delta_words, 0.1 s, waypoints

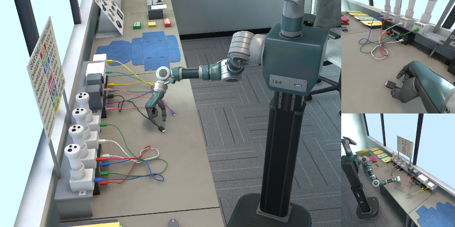R -111 1125 1572, 24 89 -38, -84 0 -54, 19, tips 15 23 125, 16 70 125, 6 43 74, -10 40 66, -21 39 60. Base. Camera 1168, -3 57 82, 100 5 0

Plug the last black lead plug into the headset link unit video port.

R down 11 near 5 close 1t500501499i500500500m500500500r500500500l501500500 B500500500
